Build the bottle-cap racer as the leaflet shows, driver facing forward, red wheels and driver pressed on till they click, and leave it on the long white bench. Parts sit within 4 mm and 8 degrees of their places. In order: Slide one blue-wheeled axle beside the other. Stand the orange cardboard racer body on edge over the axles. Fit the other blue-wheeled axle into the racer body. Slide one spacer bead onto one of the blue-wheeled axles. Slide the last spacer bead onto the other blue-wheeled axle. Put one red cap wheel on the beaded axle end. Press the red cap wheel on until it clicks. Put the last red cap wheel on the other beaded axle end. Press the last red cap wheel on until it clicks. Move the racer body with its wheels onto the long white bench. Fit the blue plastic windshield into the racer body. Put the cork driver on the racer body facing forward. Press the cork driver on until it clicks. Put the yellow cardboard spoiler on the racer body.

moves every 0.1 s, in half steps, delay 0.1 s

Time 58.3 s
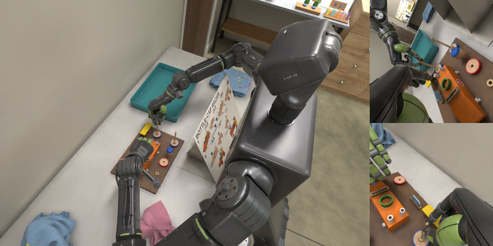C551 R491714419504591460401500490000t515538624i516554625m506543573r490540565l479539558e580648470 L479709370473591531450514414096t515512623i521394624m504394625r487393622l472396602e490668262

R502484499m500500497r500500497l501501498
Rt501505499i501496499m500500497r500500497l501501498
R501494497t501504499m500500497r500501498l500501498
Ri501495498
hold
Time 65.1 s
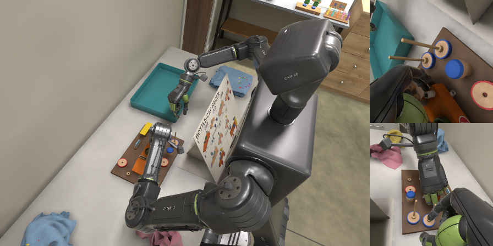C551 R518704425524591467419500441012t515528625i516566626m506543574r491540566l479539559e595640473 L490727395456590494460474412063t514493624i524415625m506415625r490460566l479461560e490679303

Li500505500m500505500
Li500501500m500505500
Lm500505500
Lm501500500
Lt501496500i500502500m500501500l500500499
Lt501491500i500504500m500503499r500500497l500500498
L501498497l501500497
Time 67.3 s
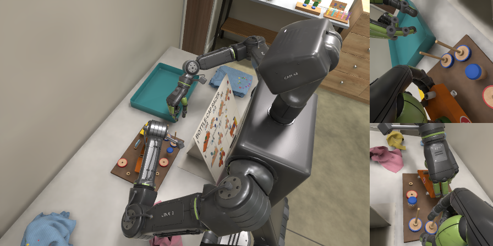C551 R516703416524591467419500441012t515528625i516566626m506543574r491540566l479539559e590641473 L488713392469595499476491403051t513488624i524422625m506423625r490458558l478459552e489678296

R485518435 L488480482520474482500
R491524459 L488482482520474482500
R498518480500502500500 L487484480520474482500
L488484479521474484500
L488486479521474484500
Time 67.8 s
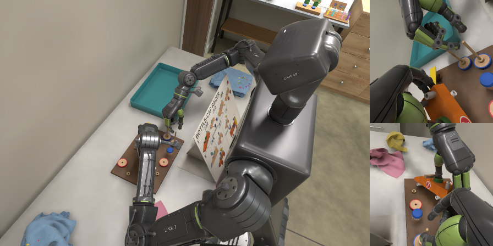C551 R513707406524591467419500442012t515528625i516566626m506543574r491540566l479539559e585645471 L484708388485598512501513401051t513488624i524422625m506423625r490458558l478459552e494681285

L488488479520474482500
L487488477520474482500
L487488477520474482500
L487490477520474482500
L488490479520474482500
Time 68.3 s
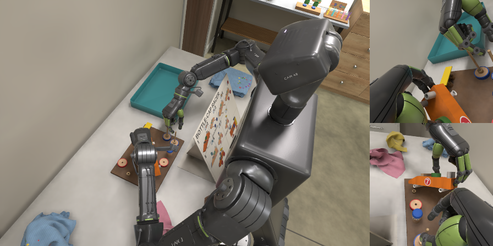C551 R513707406524591467419500442012t515528625i516566626m506543574r491540566l479539559e585645471 L481705383497596528529528408051t513488624i524422625m506423625r490458558l478459552e501685274

L488490479520474482500
L488492479520474482500
L488492479520474482500
L488492479519474485500
L488494479519474485500
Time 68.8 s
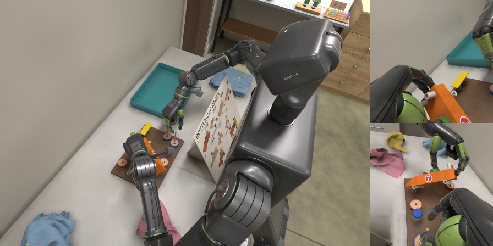C551 R513707406524591467419500442012t515528625i516566626m506543574r491540566l479539559e585645471 L478703379504590544553536423051t513488624i524422625m506423625r490458558l478459552e510688269

L488494479520474482500
L490494478520474482500
L490494478520474482500
L491496480520474482500
L489496481520474482500
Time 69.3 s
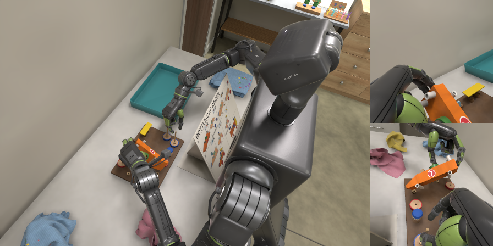C551 R513707406524591467419500442012t515528625i516566626m506543574r491540566l479539559e585645471 L474702374505578563577537449051t513488624i524422625m506423625r490458558l478459552e526693265

L489496481520474482500
L491496480520474482500
L491498480520474482500
L491498480520474482500
L492498482520474482500
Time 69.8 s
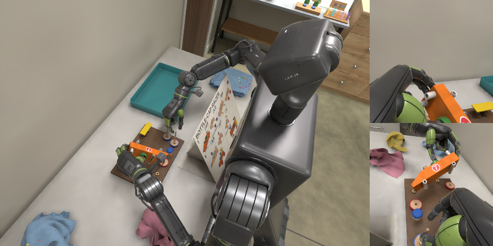C551 R513707406524591467419500442012t515528625i516566626m506543574r491540566l479539559e585645471 L471701369500564577593529476051t513488624i524422625m506423625r490458558l478459552e541697269

L492496482520472482500
L492498482520472482500e553508530
L492500482520474482500e539502517
L493500483518474483500e533500514
L495500482520474482500e532500517
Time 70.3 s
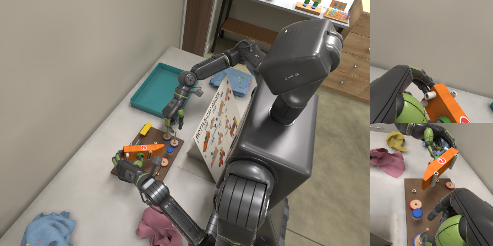C551 R513707406524591467419500442012t515528625i516566626m506543574r491540566l479539559e584645471 L468700366491551586599515502051t513488624i524422625m506423625r490458558l478459552e552699275

L494500485521474484500e532502521
L495502487517478486500e531500524
L498500492509486491500e519500517
L500500496e507500505
Le503500501
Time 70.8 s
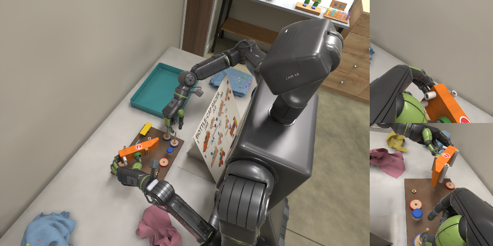C551 R513707406524591467419500442012t515528625i516566626m506543574r491540566l479539559e584645471 L467700363480541589598501521051t513488624i524422625m506423625r490458558l478459552e560699280

hold
R501500497
R499514498
R499528498
R499528498
R499522498
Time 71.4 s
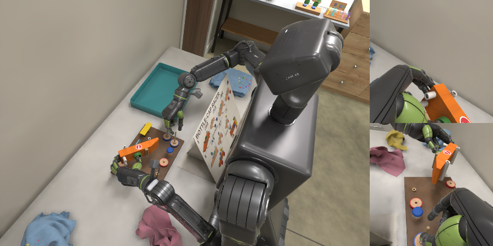C551 R513711406524591467419500442012t515528625i516566626m506543574r491540566l479539559e584647471 L467700363480541589598502521051t513488624i524422625m506423625r490458558l478459552e560699280

R501510497 Lt502493500i500503500m500504499
hold
hold
Rt500506500i500495500
hold
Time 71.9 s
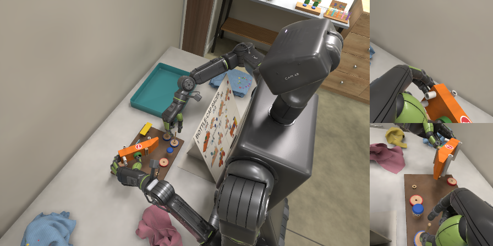C551 R513714406524591467419500442012t515528625i516566626m506543574r491540566l479539559e583648470 L467700363480541589598502521051t514488624i524421625m506424625r490458558l478459552e560699280

Ri500495500
Rt499505500i500494500
Rt499505500i500495500
Rt500505500i501494500
Rt501506500i501494500
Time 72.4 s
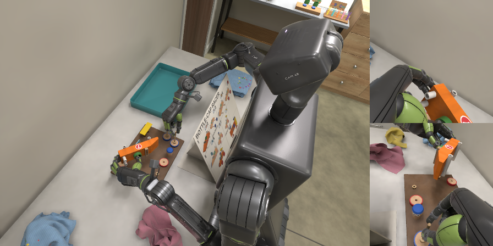C551 R513714406524591467419500442000t515536625i516558626m506543574r491540566l479539559e584648470 L467700363480541589598502521051t514488624i524421625m506424625r490458558l478459552e560699280

Rt501506500i501494500
Rt500504498i500496498 Lt500493500
Rt500508496i501492496m500500497r499500498l500501498
R501496497r499500497l501500497
R501488497t501510497i501491497m500500497l501500497
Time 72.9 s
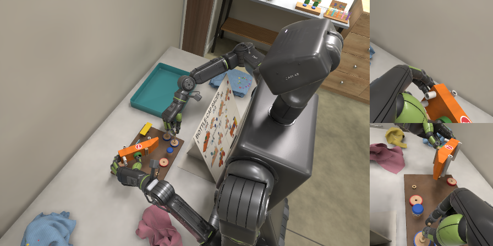C551 R513714406524591467419500442000t515538625i516555626m506543574r490541565l479539559e584648470 L467700363480541589598502521051t514488625i524421625m506424625r490458558l478459552e560699280

R501484497t502509498m500500497r500500497l501500497
hold
Rm500500497r500500497l500500498
hold
Rm500500497r500501497l500501498
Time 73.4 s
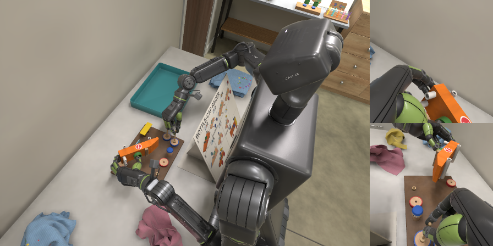C551 R513712406524591467419500442000t514539625i516555626m507544568r490540560l479539554e584647471 L467700363480541589598502521051t514488625i524421625m506424625r490458558l478459552e560699280

R495490498
R482476496
R467472493m500501498r500501499l500501499
R454480491
R446488493
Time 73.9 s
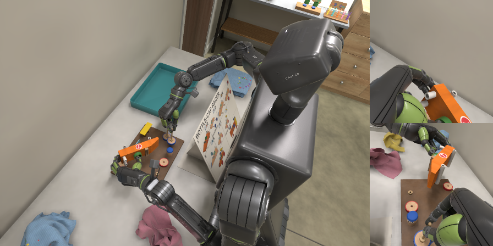C551 R506707406524591467419500442000t514539625i516555626m507545565r490542558l478541552e578647470 L467700363480541589598502521051t514488625i524421625m506424625r490458558l478459552e560699280

R443496492501500502500
R445500491
R447504490e450506484
R445506491
R446510493
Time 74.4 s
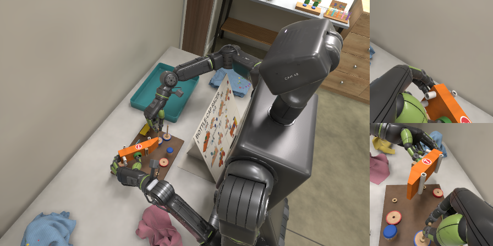C551 R492708404524592467419500442000t514539625i516555626m507545565r490542558l478541552e567650467 L466700363480541589598502521051t514488625i524421625m506424625r490458558l478459552e560699280

R452514492
R462518493
R477516495
R492508498
R499500498
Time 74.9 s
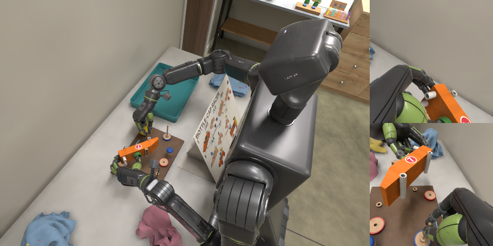C551 R481712403524592468419500442000t514539625i516555626m507545565r490542558l478541552e557653461 L466700363480541589598501521051t514488625i524421625m506424625r490458558l478459552e560699280

R502498499
Lt499492499
R502500499
R501506497
R501506497t502504499i501495499
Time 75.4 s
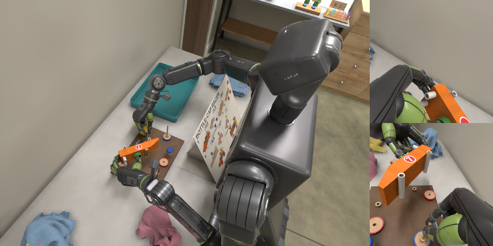C551 R481713403523592468419500442000t514539625i516555626m507545565r490542558l478541552e557654461 L467700363480541589598502521051t512488624i524421625m506423625r490458558l478459552e560699280

Rt501500500i500499500
Rt500498500i500502500 Lt502493500
Rt499496500i499504500
Rt500490499i499510499m500500502r500500502l500500502
Rt500489499i499511499m500499505r500498503l500500503
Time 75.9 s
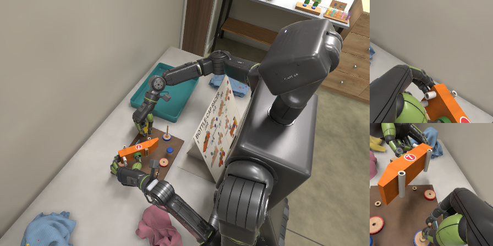C551 R481714403523592468419500442000t514536625i516558626m507545565r490542558l478541552e557654460 L467700363480541589598502521051t513488624i524421625m506423625r490458558l478459552e560699280

Rt500492500i499507500m500500504r500499506l500499503
Rt501497500i500503500m500499506l500500503
Rm500500505r500500504l501498503
Rm500499504l501498503
R502486499m499500502r500500502l501499503
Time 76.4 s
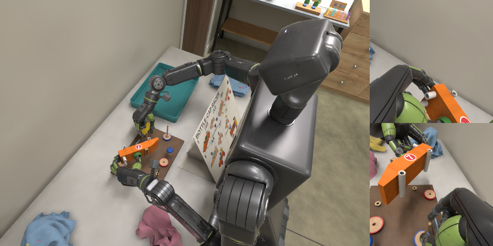C551 R481714403523592468419500442013t515527624i515567625m507543573r490540565l479539558e557654460 L466700363480541589598502521051t513488624i524421625m506424625r490458558l478459552e560699280

R502462499
R503446505504500507500 L506488506503500501500
R507444517510498518500m500500501 L512474518e496502509
R512454525514496525500 L525468537e493504516
R513466532517496527500 L535472559e494506526
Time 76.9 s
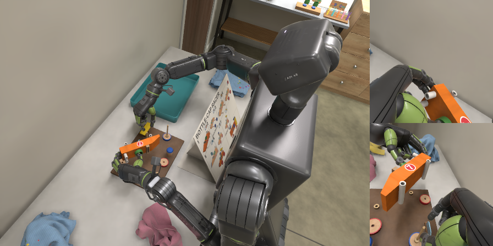C551 R482702407513596474420495440013t515527624i515567625m506543574r490540566l479539560e562648465 L469696367480540589598502521051t513488624i524421625m506424625r490458558l478459552e559699282

R514478533519498531500 L542478573502500499500e495506537
R513484536517498532500 L545486578e495504537
R516486537517496532500 L544498576e497504536
R515486540519496531500 L542510573503500501500e499502535
R515490544521498530500 L535518559e498502526
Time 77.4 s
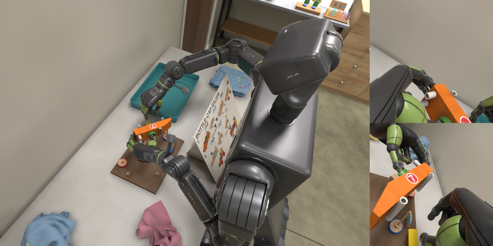C551 R485698418485599491425483436013t515527624i515567625m506543574r490540566l479539560e576644471 L481695388480539590598501521051t513488624i524421625m506424625r490458558l478459552e559700292

R516490553523498529500 L523524538e492502511
R519492567524496523500 L511522517e491502500
R519494581527494515500 L505512504e495500498
R518498579525494512500 Le497500499
R517502564521494509500
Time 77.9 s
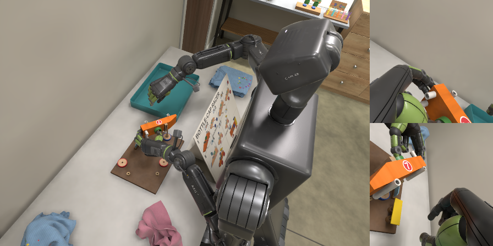C551 R489696436467594511431484430013t515527624i515567625m506543574r490540566l479539560e588640473 L484699394480539590598501521051t513488624i524421625m506424625r490458558l478459552e558700293

R512504539515496506500
R504500516
R501498502503500501500
hold
hold
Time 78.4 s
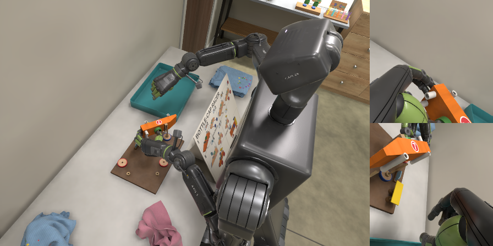C551 R490697444463591518433488427013t515527624i515567625m506543574r490540566l479539560e593637473 L484699394480539590598501521051t513488624i524421625m506424625r490458558l478459552e558701293

L504506498502500499500e500500496
L505512497e498500492
L504508495502500499500e499500494
L503502496e501500497
Le501500502
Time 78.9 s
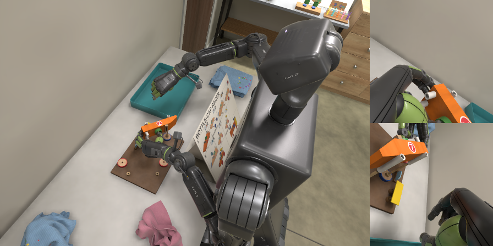C551 R490697444464591518433488427013t515527624i515567625m506543574r490540566l479539560e593637473 L485701394480538590598500521051t513488624i524421625m506424625r490458558l478459552e558701292

hold
hold
L501504497e495500498
L501510497e490500494
L501512497e489500492
L501510497e489500492
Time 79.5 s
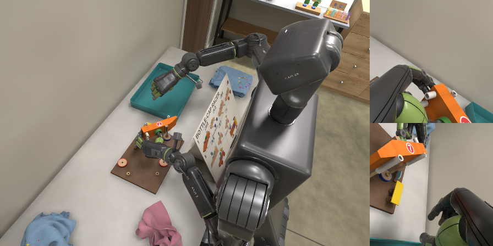C551 R490697444463591518433488427013t515527624i515567625m506543574r490540566l479539560e593637473 L485703394481538590598500521051t513488624i524421625m506424625r490458558l478459552e556701290

Le492502498
hold
hold
L501498497
L501502497
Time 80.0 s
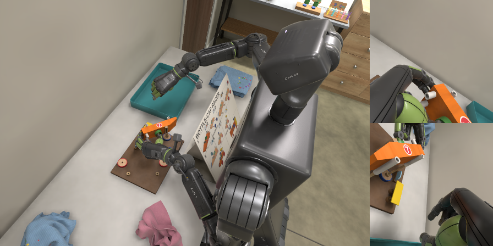C551 R490697444464591518433488427013t515527624i515567625m506543574r490540566l479539560e593638473 L485704394481538590598500521051t513488624i524421625m506424625r490458558l478459552e555701290

L501518497e493500495
L501536497e484500488
L501546497e482500487
L501546497e484500491
L501546497e484500493
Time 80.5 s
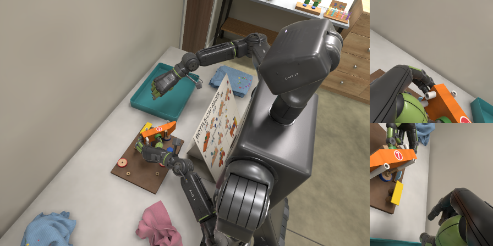C551 R490697444464591518433488427013t515527624i515567625m506543574r490540566l479539560e593637473 L485712394481538590598500521051t513488624i524421625m506424625r490458558l478459552e553701288

L501544497e486500496
L501536497e493500499
L501526497t501494500i500503500m499503499e500500504
L501512497t500498500i500501500m500501500e503500505
L501504497t500501500i500499500m500499500e502500504
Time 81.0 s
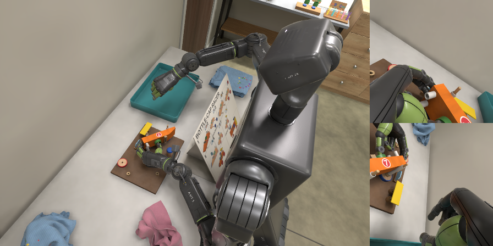C551 R490697444464591518433488427013t515527624i515567625m506543574r490540566l479539560e593637473 L485723394481538590598500521051t513489624i524421626m506423625r490458558l478459552e551701287

Lt500503500i500497500m500497500e499500503
Lt500505500i500495500m500495500
Lt501506500i500493500m500491500r500500503l501502502
Lt501502500i500495500m500493500r500500504l501502503
Lt501500500r500501503l501502503
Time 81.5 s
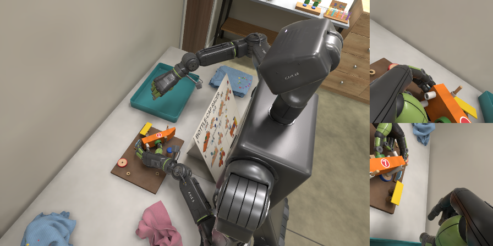C551 R490697444464591518433488427013t515527624i515567625m506543574r490540566l479539560e593637473 L485723394481538590598500521065t514494624i524414626m506415625r490458560l479461554e551701287

L502498495t501499500r500500502l500500505
L512496480t501499500r500500502l500500503
L521496463r500500502l500500503
L528490451r500500502
L529482445r500500502e523488446
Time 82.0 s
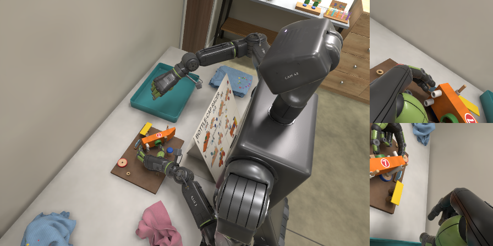C551 R490697444464591518433488427013t515527624i515567625m506543574r490540566l479539560e593637473 L488722387481538590598500521064t515493624i524414626m506414625r490459563l479461559e555699280

L528478451r500500502l500500501e518486449
L522480461e515488462
L511488478r500501501e510492481
Lr500501501e503498494
hold
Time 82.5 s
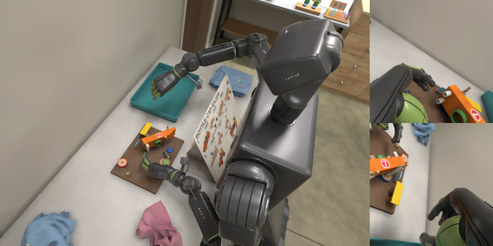C551 R491697444463591518433488427013t515527624i515567625m506543574r490540566l479539560e593637473 L493718379481538590598500521064t515493624i524414626m506414625r490459566l478461560e558697272

hold
L501498497
hold
Li499499500m500501500
Lt500504501i497494501m499511498
Lt500511500i494487500m499533480
Lt501516499i494484498m500539461
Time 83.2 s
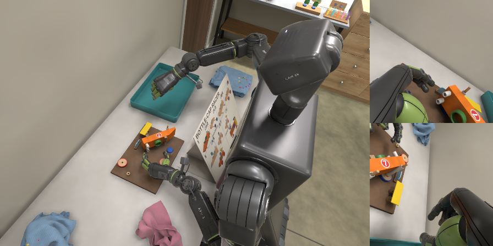C551 R491697444463591518433488427013t515527624i515567625m506543574r490540566l479539560e593637473 L493718379481538590598500521065t515495625i522409626m506421624r490460566l478461560e558697272

Lt500515498i494488497m500528458
Lt500509498
Lm501503490
Lm501501494
hold
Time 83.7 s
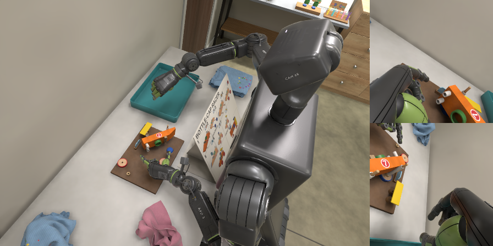C551 R491697444463591518433488427013t515527624i515567625m506543574r490540566l479539560e593637473 L493718379481538590598500521071t515512623i515395623m506457578r490460566l478461560e558697272

hold
hold
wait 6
L500490496489504501500t500492502i500507502
L500482491477510504500t501484500i500519496
L500484488470514503500t500484498
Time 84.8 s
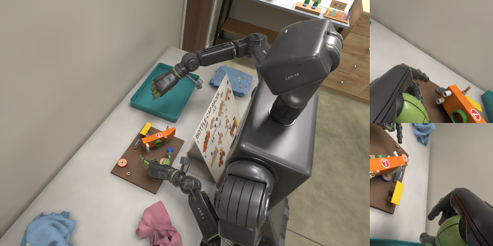C551 R491697444463591518433488427013t515527624i515567625m506543574r490540566l479539560e593637473 L493717378482543589598502519065t515508624i515399624m507457575r490460566l478461560e553697269

L502492487467516502500t500488494i500514488e432494476
L502496487467516502500t500489488i501512486e435492481
L502498487467516502500t501490485i501511489e440492487
L504500486467516502500t501488488i501510494
L503500485467516502500t501488494i501506499
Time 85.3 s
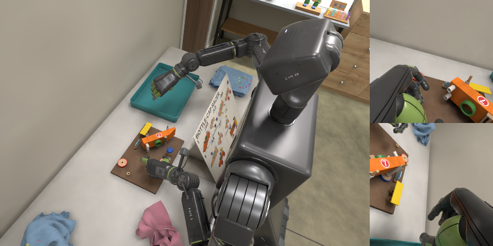C551 R490697444463591518433488427013t515527624i515567625m506543574r490540566l479539560e593637473 L493717375491565575600508505032t516487613i516424609m507457575r490460566l478461560e540695265

L503502485467516502500t501490498i501505500
L504504486467516502500t500497499i500503500
L504506486468516504500i500502500
L504508486468516504500t500501500
L503508489467516502500t500501500e460498518
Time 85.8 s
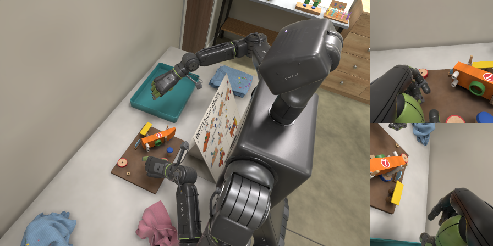C551 R490697444464591518433488427013t515527624i515567625m506543574r490540566l479539560e593637473 L494719371499585552599510487017t517476606i517431607m507457575r490460566l478461560e529694266

L503510489467516502500t500498500i500503499m500500498r500500499l501500499
L502512487467516502500i500501500m500499500r500500501l501500500
L505516488467516502500i500502500m500500499r500500499l500500499
L506520490468516504500i500499500m500500501r500500501l500500501
L504524491468514504500t501499500i500499500
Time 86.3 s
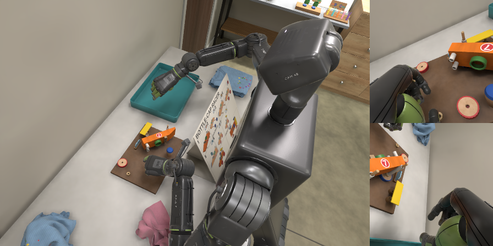C551 R490697444464591518433488427013t515527624i515567625m506543574r490540566l479539560e593637473 L495723367502597523595506469015t517475606i517433607m507456574r490460566l479461559e520694272

L502530492473512501500
L502532495480510502500
L502520495489506501500
hold
L501500497
